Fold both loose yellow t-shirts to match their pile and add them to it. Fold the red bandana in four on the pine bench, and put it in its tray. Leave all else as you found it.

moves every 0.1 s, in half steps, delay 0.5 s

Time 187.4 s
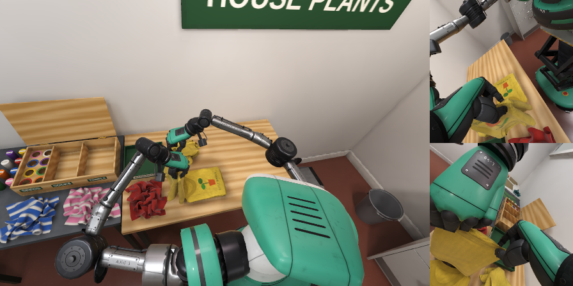C550 R473675382490599499402489483000t516538623i516555624m507545563r490543556l478542551e580648369 L481675351491600497406490466000t514461624i516444625m507455562r490458556l478458551e427655278

R488526496499500503500 L490524496
R490524497 L492524497
R493522499 L495522498499502503500
R496520500501500502500 L495520498
R497520499 L497518499499500503500
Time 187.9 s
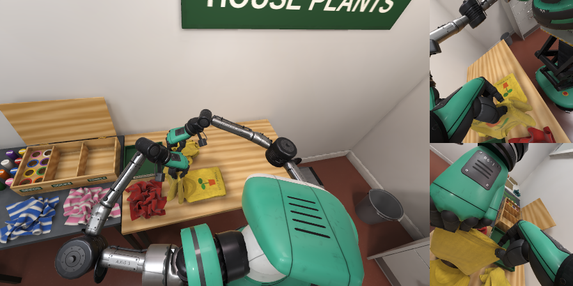C550 R473676382489599499402489483000t516538623i516555624m507545563r490543556l478542551e580648369 L480676351491600497406490466000t514461624i516444625m507455562r490458556l478458551e426655278

R499518498499500503500 L497518499
R500516500499500503500e505504502 L500516500
R503514501 L502514499499500503500
R504510500501500504500 L504510500
R507510501500500504500 L507510501500500504500
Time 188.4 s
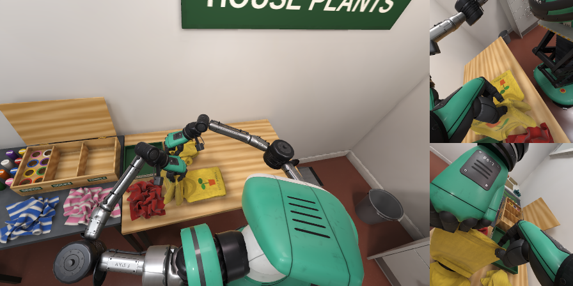C550 R470682381488599498402488483000t516538623i516555624m507545563r490543556l478542551e579652368 L478682350489599496406488467000t514461624i516444625m507455562r490458556l478458551e426656276

R512508502 L512508504500500504500
R517508504499500503500 L517506504
R521506504500500504500 L521506504499500503500
R524506506 L524506506498500505500
R525506507500498504500 L528506506
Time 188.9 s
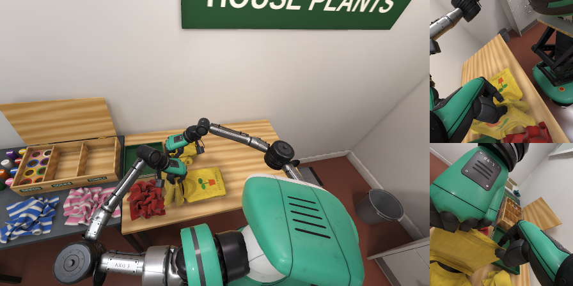C550 R470686381486599498402486484000t516538623i516555624m507545563r490543556l478542551e581654369 L478686350487599495407486467000t514461624i516444625m507455562r490458556l478458551e426657275

R527506508500498504500 L528506506500500504500
R526508507500500504500 L526508507499500503500e503500523
R526508507499500503500 L526508507499500503500
R526512507499500503500 L526510507499500503500
R526512507500500504500 L528512506500500504500
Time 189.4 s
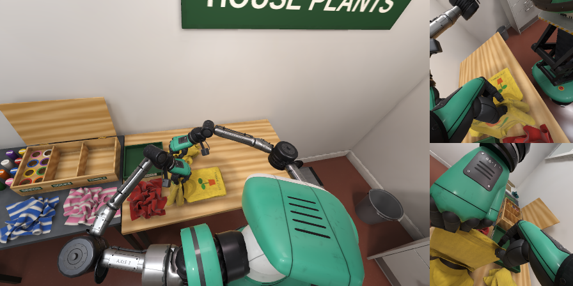C550 R474688382483598497403482484000t516538623i516555624m507545563r490543556l478542551e587656371 L482688351484598494407483467000t514461624i516444625m507455562r490458556l478458551e427658279

R529516508500500504500 L529516508498500505500
R530516510497500503500 L529516508
R532518509497500503500e533512502 L532518509499500503500
R531520507500500504500 L531520507499500503500
R532522509 L533522508500502504500
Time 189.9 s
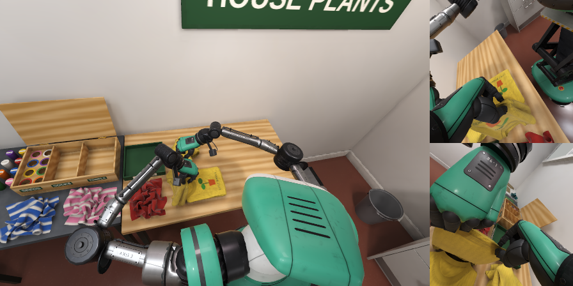C550 R481690384479598497404479483000t516538623i516555625m507545563r490543556l478542551e594660373 L489690353481598493408480467000t514461624i516444625m507455562r490458556l478458551e428659286

R532522509499500503500 L533522508500500504500
R532522509499500503500 L532522509500500504500
R532522509500500504500 L531522507499500503500
R532524509500500504500 L531522507499500503500
R531524507 L531524507499500503500
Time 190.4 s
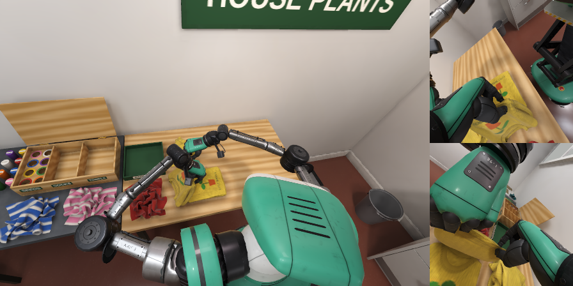C550 R488695386476597496404475484000t516538623i516555625m507545563r490543556l478542551e603664373 L496695355477597492409476467000t514461624i516445625m507455562r490458556l478458551e430661293

R533526506499498503500 L532526509499500503500
R532526509 L533528508499500503500
R532528511499500503500 L533528508499500503500
R532528509499500503500e531512492 L532528509500500504500
R533530508499500503500 L531528507
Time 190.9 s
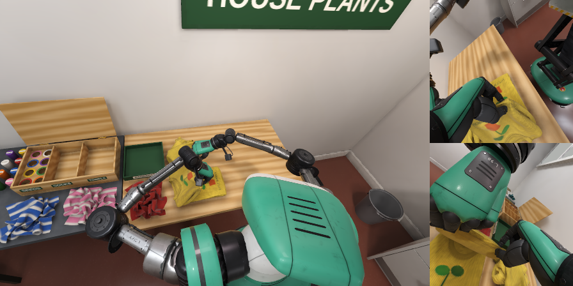C550 R496701388472596496405472484000t516538623i516555625m507545563r490543556l478542551e611669372 L504700357474596491409473468000t514461624i516445625m507455562r490458556l478458551e433664301

R532528509499500503500 L531526507
R529526508500500504500 L529526508499500503500e519506525
R526524507 L527524508e519504525
R525522507 L526522507
R525520507 L524520506501500502500
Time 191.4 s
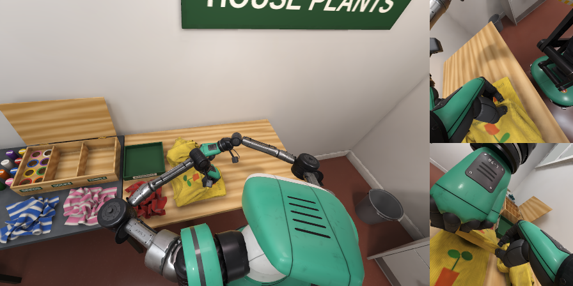C550 R504708390470595495406470484000t516538623i516555625m507545563r490543556l478542551e619673370 L512708359472595490410470468000t514461624i516445625m507455562r490458556l478458551e437667309

R522518506 L523520504
R521518504501500502500 L523518504
R521518504 L523518504
R522518506 L521518504
R520518507498500501500 L519518505
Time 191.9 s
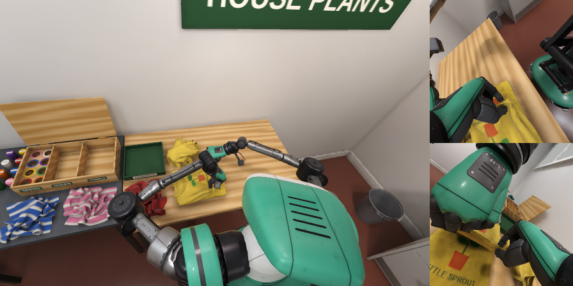C550 R511715392468595495407467484000t516539623i516555625m507545563r490543556l478542551e625677368 L519714361470595489411468468000t514461624i516445625m507455562r490458556l478458551e442670315

R519516505 L519516505499500503500
R517514504 L517514506
R517512504 L517512504
R510508503
R504502500
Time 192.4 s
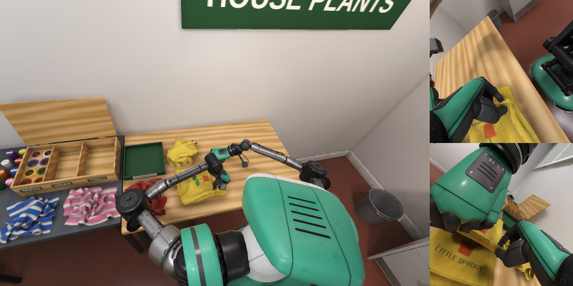C550 R517719393467594495407467484000t516539623i516555625m507545563r490543556l478542551e629680365 L525719362469594489411467468000t514461624i516445625m507455562r490458556l478458551e446672319

L500500500
R500500500
hold
hold
hold
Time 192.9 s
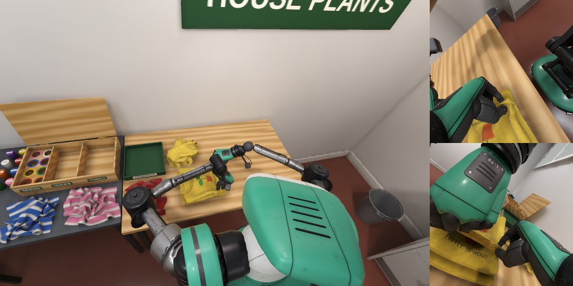C550 R521723394467594494407466484000t516539623i516555625m507545563r490543556l478542551e632682364 L529722364468594488411466468000t514461624i516445625m507455562r490458556l478458551e449674322

hold
L500498500
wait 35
R503504501 L504504500
R508510503 L508510503
R510512504 L510512504
R509512505 L510510504
R509510505 L508510503
R506508504 L507510501
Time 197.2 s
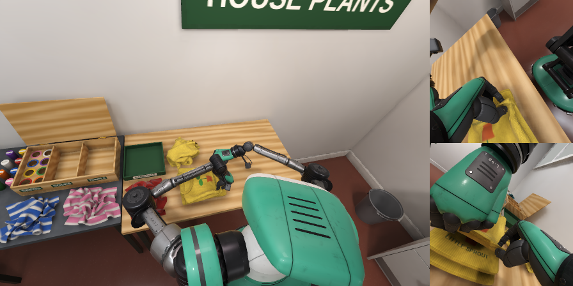C550 R521723394467594494407466484000t516539623i516555625m507545563r490543556l478542551e632682364 L529722364468594489411466468000t514461624i516445625m507455562r490458556l478458551e449674322

R506506504 L507506501
R505504502t503528487i505473486 L505504502t505468485r500499500
R505502502t502522491i504479490 L505502502501500497500t504476490i505523489m500500502r500500502l500501501
R505502502501500497500t502519493i503481492 L503502501502500495500t502491497i501508497m500501507r500501503l501501503
R503502501502500495500t501514495i502486495m500500502r500499502l500499501 L503500501502500495500t501503500i500498500m500501510r500502508l501502507
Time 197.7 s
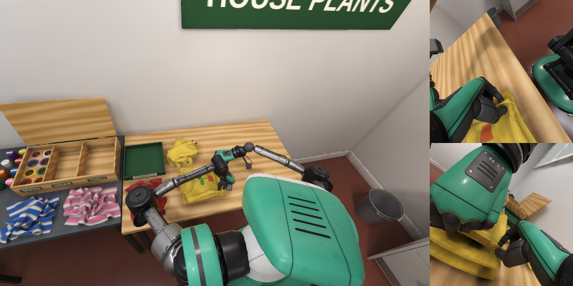C550 R523726395467594494407466484000t516538623i516555625m507545563r490543556l478542551e632683363 L531725365468594489412466468000t514461624i516445625m507455562r490458556l478458551e451675323

R503500501501500493500t500503499i499496499m500499506r500498506l501498505 L502500499502500495500t501504501i500496501r500501505l501501505
R502498499501500493500t498494500i495505500m500497509l501497506 L502500499502500495500t501507500i499494500m500500505
R501498502501500493500t499495501i497505501m500499508l501499505 L500500500502500495500t501505500r500500502l500500502
Rt499491500i497510500m500500506r500500502e496486506 L500498500502500495500t501508500i499494499m500500502
R500498500500500496500t500495500i498507500r500500502l500500502 L500498500502500495500t501506500i499497500r500500502
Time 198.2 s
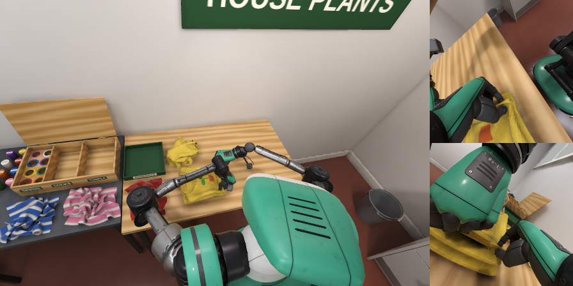C550 R524727396467594494407466484000t516538624i518556625m507545563r490543556l478542551e633683363 L532726365470595489411468468000t514462624i516444625m507456565r490458558l478459552e452676323

R500498500500500496500t500494500i498510499r500500502 L500498500502500495500t501508500i500496500r500500502l500500501
R499500498501500493500t500498500i499504500r500500502l500500502 L502500499502500495500i500497500
R500498500501500493500t500496500i500504500r500500502 L500498500502500495500i500496500r500501501
Rt500496500r500500502 L500498500502500495500t500501500i500496500l501500501
R502498499500500496500t500495500i500503500 L500498500502500495500t500501500i500496500
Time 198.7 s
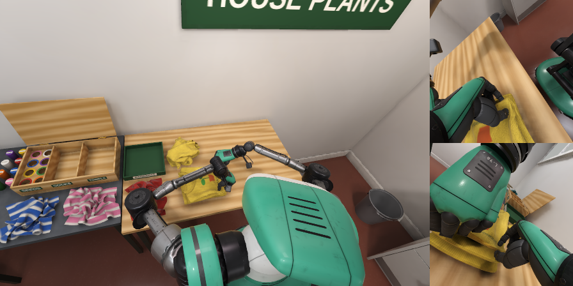C550 R524727396472596495405472484004t515533624i516561626m507543572r490541562l479539557e632681364 L533726365474596491410472467008t515469624i515437625m507456574r490459564l478461558e450677321

R502496499500500494500 L502498499502500495500t500502500i500497500
R502492499501500493500t500497500i500503500l500500501 L502494499500500496500
R501488502502500495500 L502490499500500496500i500499500
R503484501500500496500 L503484501502500495500i500499500
R504482500500500496500 L504480500502500495500
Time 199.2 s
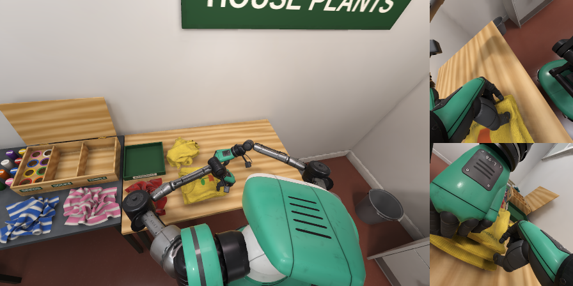C550 R525726396477597496404477484015t515526624i515568625m507543574r490541565l478539559e631678365 L533726365478597493408477467018t516477624i515431625m507456574r490460566l478461559e449677320

R504478500500500496500 L504478500502500495500
R504478500500500496500 L504478500500500496500
R506478500502500495500 L507478501502500495500
R509476501502500495500 L510476503502500495500
R510474503500500496500 L512474502502500495500
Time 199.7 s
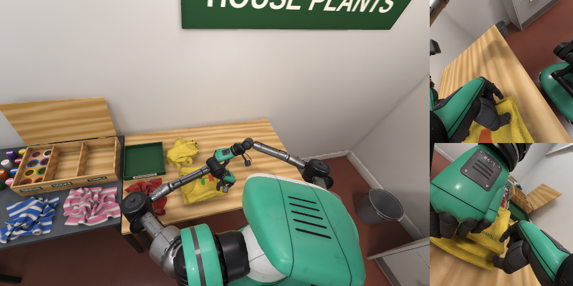C550 R525724396482598497403481484021t515522624i515572625m507543574r490541566l478539560e631676366 L534724366482598494408481467021t515478624i515428625m507456574r490460566l479461560e448677318

R512474504500500496500 L512474502500502496500
R512472504500500496500 L512472504500500496500
R514470503500500496500 L515470505502500495500
R514470503500500496500 L517470504502500495500
R517470504502500495500 L516470502e504486511
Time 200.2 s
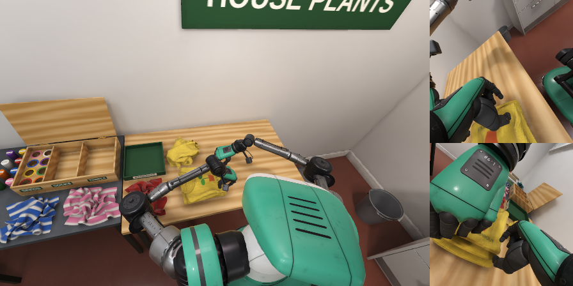C550 R527719397486599498402486484021t515522624i515572625m507543574r490541566l478539560e631673367 L535718366487599496407486466021t515478624i515428625m507456574r490460566l479461560e447676318

R512480502500500496500 L510480503501500497500e501488508
hold
L500500500
hold
hold
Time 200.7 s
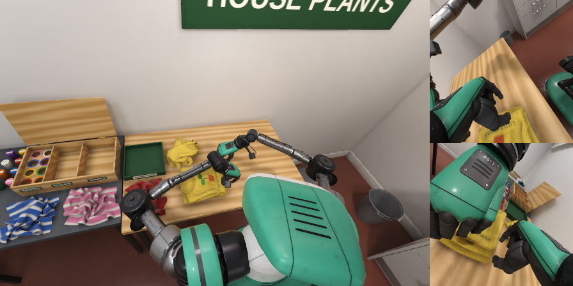C550 R530712398489599498402489484021t515522624i515572625m507543574r490541566l478539560e633669367 L539711367491600497406490467021t515478624i515428625m507456574r490460566l479461560e448675320

R501494508500502500500 L490492497501496497500
R502490516501506497500 L477486496501490497500
R502486521500508496500 L469482497501488497500
R500488517500508496500e493482505 L467484498501486497500
R499488520500508496500 L467482498502488495500
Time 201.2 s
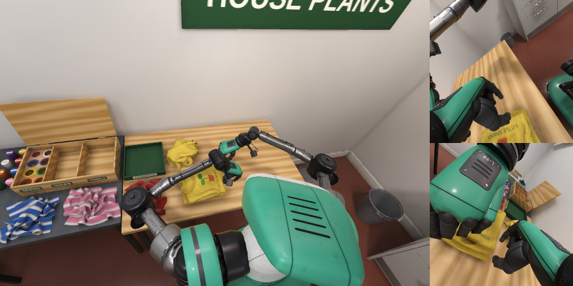C550 R532710398491600499402491484021t515522624i515572625m507543574r490541566l478539560e633668367 L540709367492600497406492467021t515478624i515428625m507456574r490460566l479461560e449673321

R499488520500508496500 L466482501502488495500
R497490520500508496500 L466486501501488497500
R497490520500508496500 L465486503501488497500
R496492521500510496500 L463488504503488497500
R496494521500510496500 L461488505503488497500
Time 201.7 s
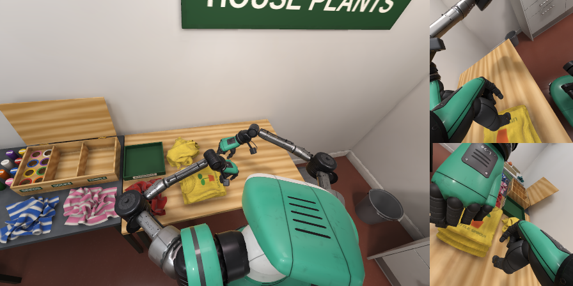C550 R532708402494600499401494488021t515522624i515572625m507543574r490541566l478539560e632666368 L535706367494600498409494460021t515478624i515428625m507456574r490460566l479461560e444672317

R496496521501508497500 L459490506501488497500
R494496522501508497500 L459492506501486497500
R494498522501508497500 L457494506501484497500
R494500522501506497500 L455494507501484497500
R491500521500506500500 L455496507500484500500
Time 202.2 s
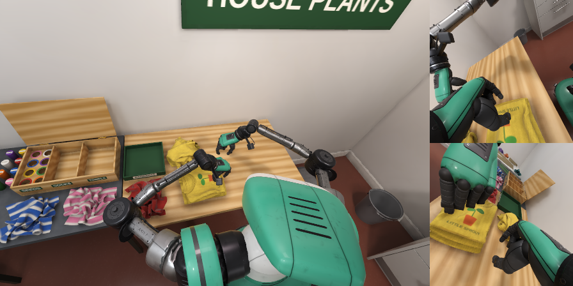C550 R532705407498600499400498495021t515522624i515572625m507543574r490541566l478539560e629663369 L526702368498600499413498450021t515478624i515428625m507456574r490460566l479461560e439671309

R490500523500506500500 L454496510500484500500
R490500523500506500500 L453494512500482500500
R487500522500506500500 L450494514500482500500
R487500522501506502500 L448496516500482500500
R486500523503506501500 L447498517500484500500
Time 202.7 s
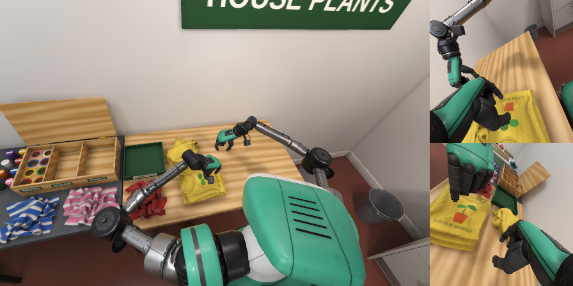C550 R531705413500600500400500502021t515522624i515572625m507543574r490541566l478539560e625662371 L516700369501600500420501439021t515478624i515428625m507456574r490460566l479461560e434669301

R486502523502508499500 L445496520500484500500
R482502525500508500500 L444496521501482502500
R482504525500506500500 L442498523499482503500
R480504525500506500500 L442498523498482501500
R479504523502506499500 L440496526500482500500
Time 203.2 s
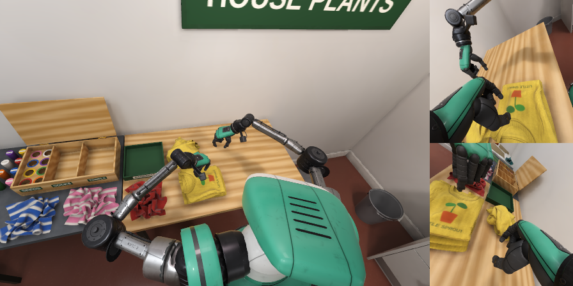C550 R528705418500600499400500508021t515522624i515572625m507543574r490541566l478539560e620662372 L504699373501600500431501428021t515478624i515428625m507456574r490460566l479461560e431667294

R479504523500506500500e469492504 L438496527502482499500
R477506524500506500500 L438498527500484500500e495488493
R478506526501508502500 L436498528500484500500e497488497
R476506525503508501500 L433496531501482502500
R476508525502506499500 L435498531501482502500
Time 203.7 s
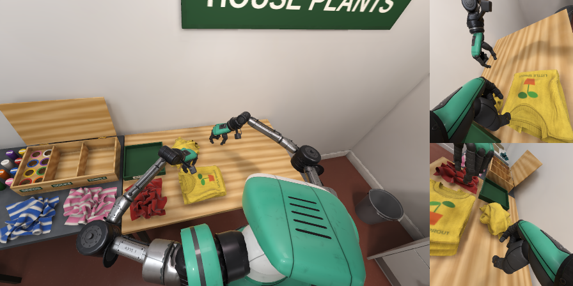C550 R523706425500600500401500513021t515522624i515572625m507543574r490541566l478539560e613662373 L489699379500600500442500418021t515478624i515428625m507456574r490460566l479461560e429666290

R474510526500506500500 L433498531500482500500
R476510525500506500500 L435498531500484500500
R484508515 L457500522
R493502505 L484500509501496502500
hold
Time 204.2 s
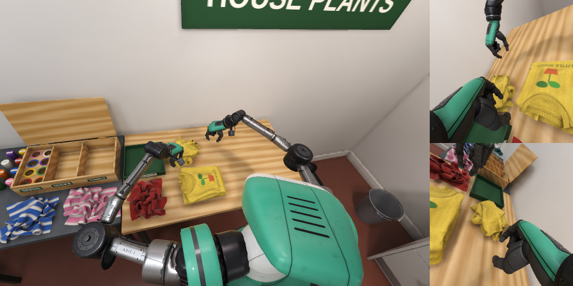C550 R518708431500600500402500519021t515522624i515572625m507543574r490541566l478539560e604662374 L473699386501600500455500411021t515478624i515428625m507456574r490460566l479461560e429664289

hold
hold
hold
hold
R501500502
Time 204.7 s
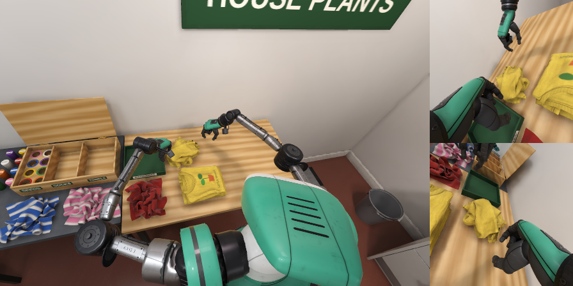C550 R513710436500600500403500523021t515522624i515572625m507543574r490541566l478539560e595662373 L461699393501600500465500406021t515478624i515428625m507456574r490460566l479461560e429664290

hold
hold
R498498501
hold
hold
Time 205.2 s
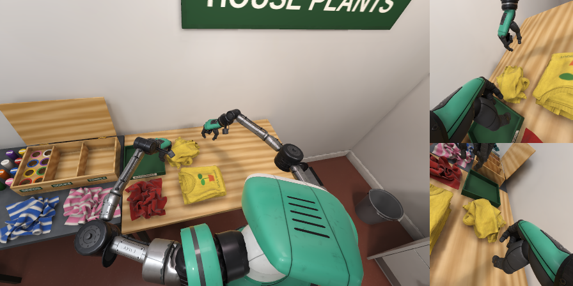C550 R513710436500600500403500523021t515522624i515572625m507543574r490541566l478539560e595662373 L461699392500600500465500406021t515478624i515428625m507456574r490460566l479461560e429664290

R531494496501502502500 L503498501504498499500t500502500i500499500
R561490495501504504500 L506500500506496498500t500503500i500497500
R581486498501506504500 L509500501506494498500
R578486495501506504500e588498499 L512500504506494498500t500503500i500497500
R573488494500504504500e581496493 L511502506506494498500
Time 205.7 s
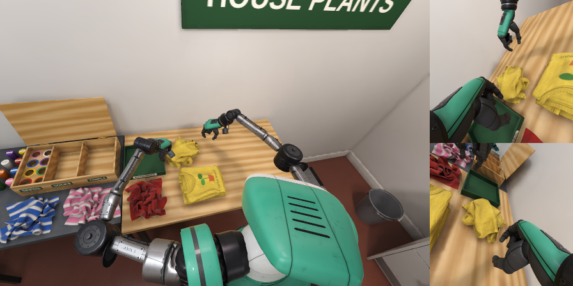C550 R513710436500600500403500523021t515522624i515572625m507543574r490541566l478539560e594661373 L461699392500600500465500406021t515478624i515428625m507456574r490460566l479461560e429664290

R569488496500504504500 L511504506506494500500t500503500i500498500
R568488497500504504500 L513504506506494498500
R568488497501506504500 L516504507507494497500
R565488495501506504500 L519506510510492498500
R563488496 L522506511513490499500
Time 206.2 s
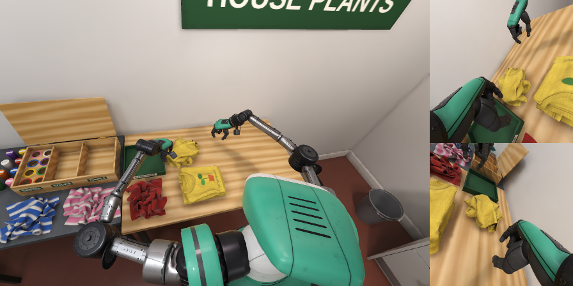C550 R528707435498600502404497527021t515522624i515572625m507543574r490541566l478539560e611662373 L463699393502600504469505405026t515482624i515425625m507456574r490460566l479461560e429664289

R561486495500504504500 L529508512515488500500
R559488496500504504500 L532510515516488498500
R557488497501506504500 L540512519516490498500
R555488497501504504500e545494478 L543514521516490498500
R554490495501504504500e543492478 L546518523515490500500
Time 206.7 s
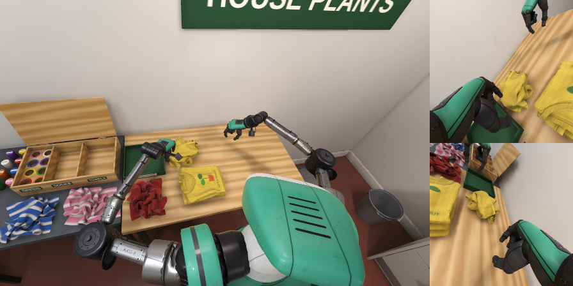C550 R545704434494600503405493531021t515522624i515572625m507543574r490541566l478539560e629662370 L467700396503599511475511404029t515484624i515423625m507456574r490460566l479461560e429665288

R552490496499504503500 L546518524515490500500
R548488496499506503500 L547518526516490498500
R546488497501506504500 L547520526516488498500
R543490495501504504500 L545522525516488498500
R544490497501504504500 L542522524515490500500
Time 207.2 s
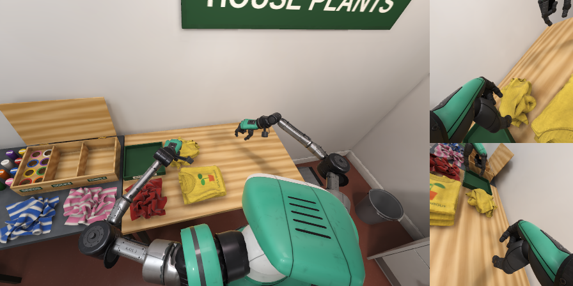C550 R559701433490599505407489534021t515522624i515572625m507543574r490541566l478539560e642662364 L476703401503597525485525404029t515484624i515423625m507456574r490460566l479461560e430668290

R540490497501504504500 L536522524517490500500
R538490498500506504500 L533522523516490498500e523534521
R535490497500506504500 L525524520516488498500e524532516
R535490495501504504500 L518524519514490498500
R533490495501504504500 L514526518509494501500
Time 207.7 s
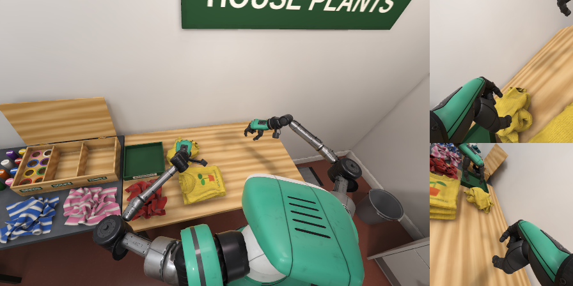C550 R571698432487599506409486538021t515522624i515572625m507543574r490541566l478539560e651662358 L488708407501593538495538407029t515484624i515423625m507456574r490460566l479461560e434677297

R531490496501504504500 L511526517
R527490498501504504500 L507528519
R526492496501504504500 L505530517
R526492496501504504500 L506530519
R526490496501504504500 L505532517
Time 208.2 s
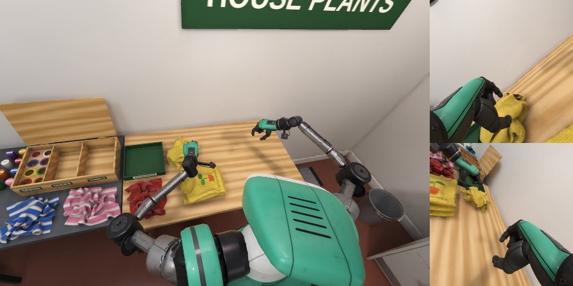C550 R580696432484598508411482542021t515522624i515572625m507543574r490541566l478539560e658661353 L494714413499587549504549413029t515484624i515423625m507456574r490460566l479461560e440686302

R525490497501504504500 L505534517
R523492497501504504500 L503536518
R520492496503504503500 L501536519
R518492497501504504500 L500536517
R516492496501504504500 L498538516
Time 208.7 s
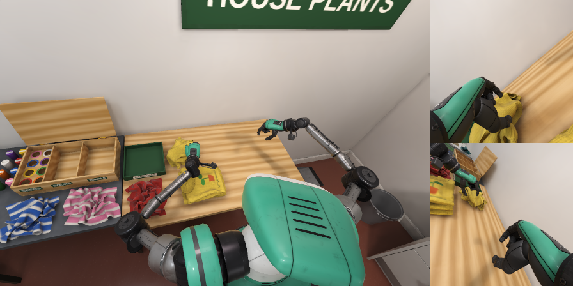C550 R587694431481598510413479545021t515522624i515572625m507543574r490541566l478539560e662660348 L496721418498587550504550413029t515484624i515423625m507456574r490460566l479461560e445690305

R514492497501504504500 L498538516e514510509
L497524510
L500508504
Lt500501501
hold
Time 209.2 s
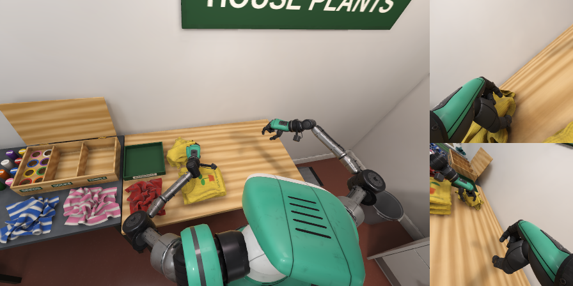C550 R592692430478597512416475548021t515522624i515572625m507543574r490541566l478539560e666659343 L497730423498587550504550413029t515484624i515423625m507456574r490460566l479461560e449694307

hold
Lt500498500i500502500
L498506501t501491499i501509499m500500498r500500499l500500499
Lt501481496i502519496m500500497r500500497l500500497
L501504502t502471491i503529491m500500497
Lt499505501i499496501m500500501r500500501l500500501
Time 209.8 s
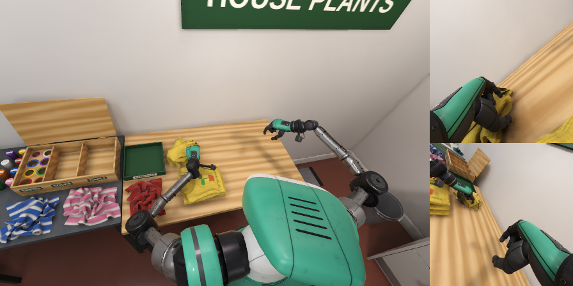C550 R593691430478597513417474549021t515522624i515572625m507543574r490541566l478539560e667659342 L497734425498587550504550413028t515483624i515423625m507456574r490460566l479461560e451695308

Ll500500502
Lt498520505i498480505
Lt499506501i499495501
L500502500t500502500i500501500
Lt500497500
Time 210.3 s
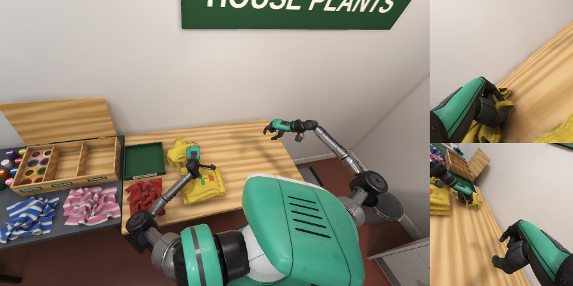C550 R593691430478597513417474549021t515522624i515572625m507543574r490541566l478539560e667659342 L497735425498587550504550413000t516462620i517444620m507456572r490460564l479461557e451696308

L498504501t501491499i501506499r500500499
Lt502482497i502514497m500500497r500500497l501500498
Lt502474492i503523493
Lm500500497r500500497l501500497
Lt500494498i500504499m500500497r500500497
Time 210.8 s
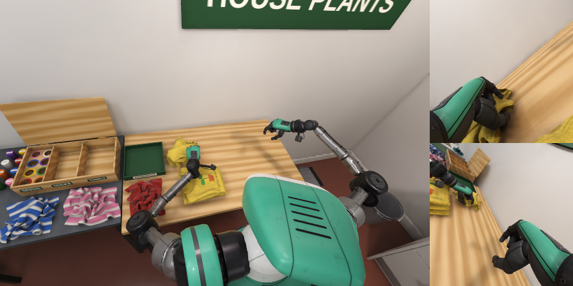C550 R593691430478597513417474549021t515522624i515572625m507543574r490541566l478539560e667659342 L497735425498587550504550413019t515477624i515428625m507456574r490460566l478461559e451696308

Lt499502501i499498501m500500497l501500498
L500500500t499503502i499497502m500500497r500500497l500500498
Lt500497500i500503500m500500497l500500498
L501502502t500493498i501507498m500500497r500499497l500500498
Lt501491497i502509497m500500497l500499498
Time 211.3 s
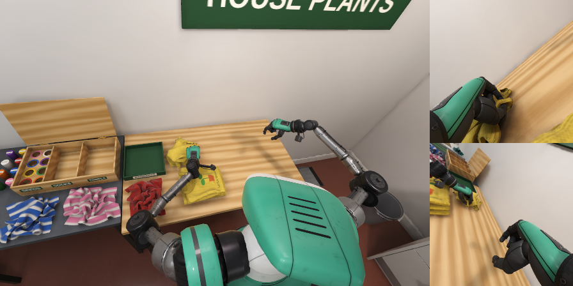C550 R593691430478597513417474549021t515522624i515572625m507543574r490541566l478539560e667659342 L496736425498587550504550413000t516459621i517442622m507456571r490460563l479460557e452696308

Lt501491497i502509497m500500497r500499498l500499498
Lm500499498r500499498l500499498
Lt501484494i502516494l500499499
Lt502476488i504524488r499499499l500499499
Lt503475488i505526488r499498499
